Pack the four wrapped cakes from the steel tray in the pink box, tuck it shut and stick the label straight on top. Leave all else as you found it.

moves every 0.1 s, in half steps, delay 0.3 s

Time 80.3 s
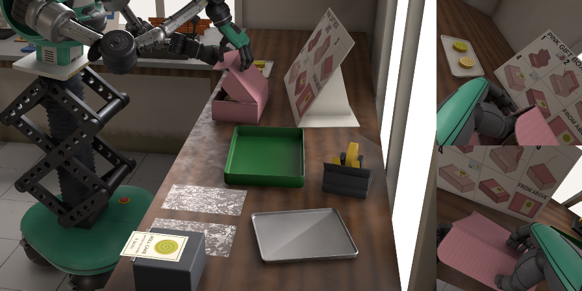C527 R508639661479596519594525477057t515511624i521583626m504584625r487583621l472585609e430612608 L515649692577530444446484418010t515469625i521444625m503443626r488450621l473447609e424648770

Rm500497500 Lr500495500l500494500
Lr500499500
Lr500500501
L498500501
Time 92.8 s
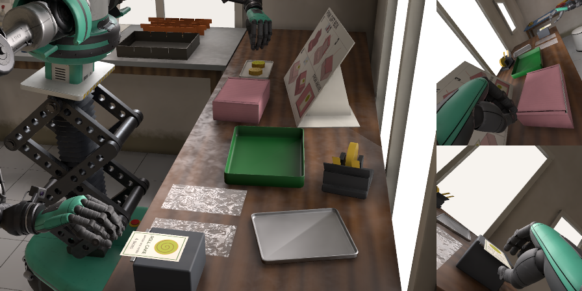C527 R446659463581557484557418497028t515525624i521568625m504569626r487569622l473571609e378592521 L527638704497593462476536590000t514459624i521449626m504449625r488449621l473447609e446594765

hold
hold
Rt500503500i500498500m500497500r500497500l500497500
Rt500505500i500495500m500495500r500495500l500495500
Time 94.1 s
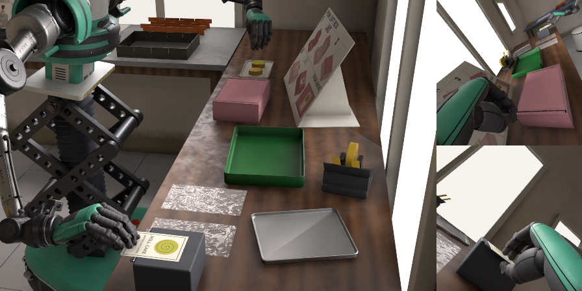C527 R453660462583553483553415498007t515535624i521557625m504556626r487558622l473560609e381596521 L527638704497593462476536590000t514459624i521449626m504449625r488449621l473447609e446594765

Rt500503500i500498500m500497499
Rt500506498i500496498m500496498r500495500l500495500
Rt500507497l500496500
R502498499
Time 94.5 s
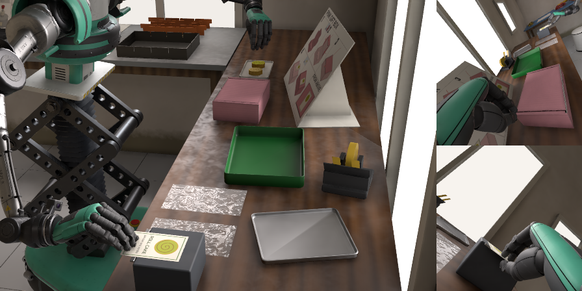C527 R452660462583553483553415498002t515536625i521554627m504553626r487551622l472554609e381596521 L527638704497593462476536590000t514459624i521449626m504449625r488449621l473447609e446594765

R502480499r501498499
R500458500
R500444500
R496440502
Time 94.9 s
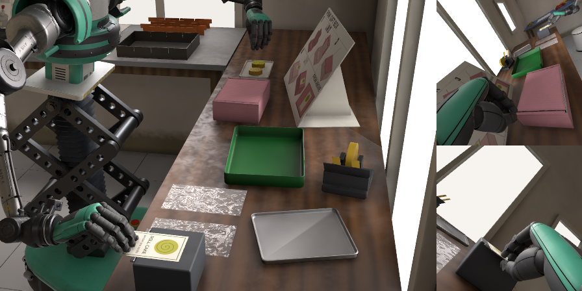C527 R453660462583553483553415498000t515537624i521553625m504552626r487548622l472549609e380595521 L527638704497593462476536590000t514459624i521449626m504449625r488449621l473447609e446594765

R490438503
R481436503i499497499
R469430505
R459430508
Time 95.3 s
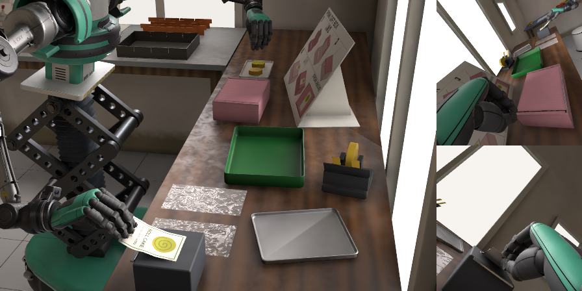C527 R453649463583553483553415498000t515539624i521552625m504551625r488547621l472549609e376584521 L527638704497593462476536590000t514459624i521449626m504449625r488449621l473447609e446594765

R470452507
hold
hold
hold
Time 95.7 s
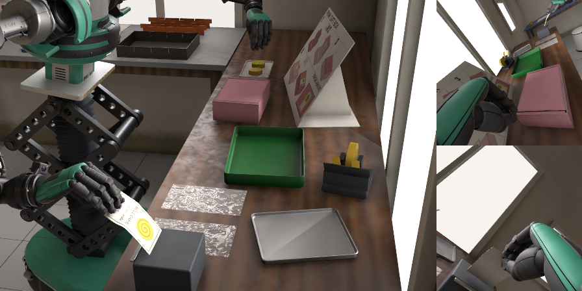C527 R446634464583553483554416498000t515539624i520552625m504551625r488547621l472549609e371572523 L527638704497593462476536590000t514459624i521449626m504449625r488449621l473447609e446594765

hold
R514492542501502486500
R528484585502502474500
R538482609501502468500
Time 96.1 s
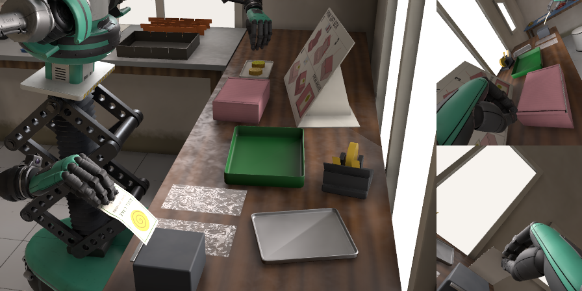C527 R446634464583553483553416498000t515539624i520552625m504551625r488547621l472549609e371572523 L527638704497593462476536590000t514459624i521449626m504449625r488449621l473447609e446594765

R539482606502502470500
R542486607503502471500
R542488607502502474500
R542490607501502477500
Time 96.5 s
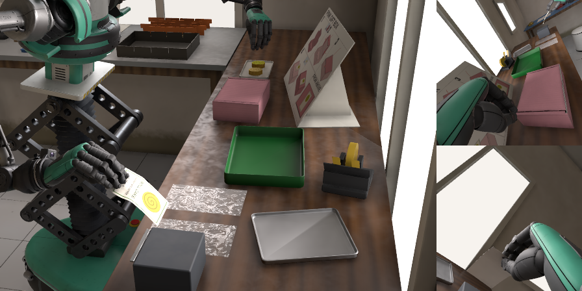C527 R452631480591538482538408497000t515539624i520552625m504551625r488547621l472549609e368570525 L527638704497593462476536590000t514459624i521449626m504449625r488449621l473447609e446594765

R542492607502500478500
R543494609503500480500
R543494609501500481500
R542496607500500484500
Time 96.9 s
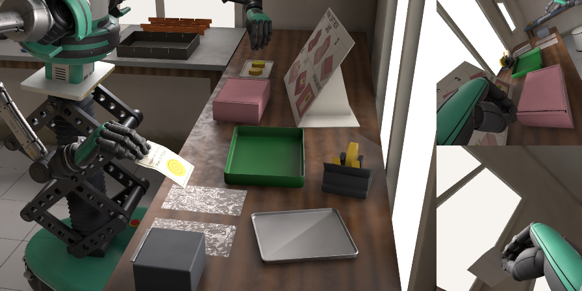C527 R460628502595522480522403494000t515539624i520552625m504551625r488547621l472549609e369573524 L527638704497593462476536590000t514459624i521449626m504449625r488449621l473447609e446594765

R544496606501500486500
R545498608501500488500
R545498608501500488500
R542500607500500491500
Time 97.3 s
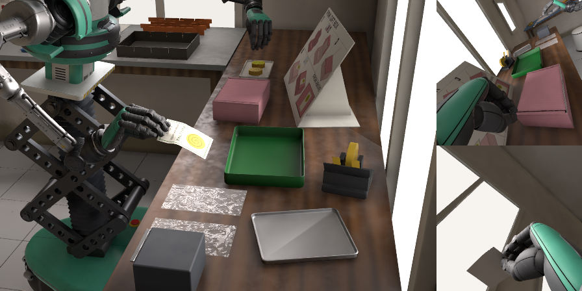C527 R469627524597511480509401493000t515539624i520552625m504551625r488547621l472549609e374581522 L527638704497593462476536590000t514459624i521449626m504449625r488449621l473447609e446594765

R542500607501500493500
R542502607m500499500
R543502609501500497500e560574511
R541502610e566574517
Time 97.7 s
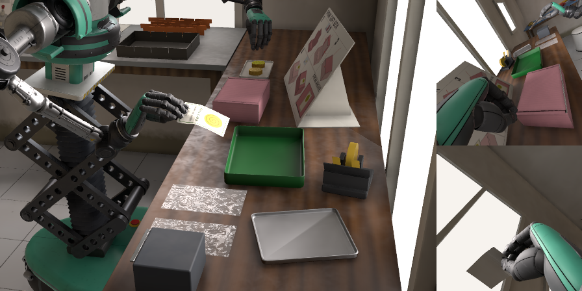C527 R478627546598504479502400493000t515539624i520552625m504551625r488547621l472549609e382595520 L527638704497593462476536590000t514459624i521449626m504449625r488449621l473447609e446594765

R541504610e568574525
R540506608e567572532
R539504606499498503500
R538506607499498507500
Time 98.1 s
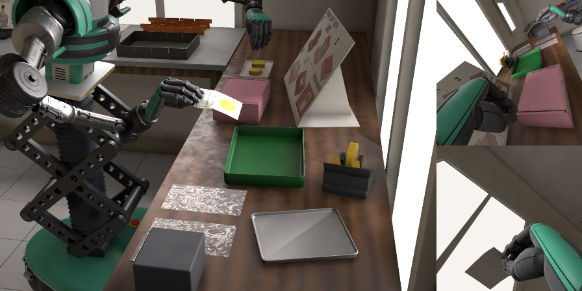C527 R486627568598502478500400492000t515539624i520552625m504551626r488547621l472549609e395611524 L527638704497593462476536590000t514459624i521449626m504449625r488449621l473447609e446594765

R538508609500500509500
R537508610500500509500e566560562
R537508610499498510500e566552567
R534506609498498513500e561546571
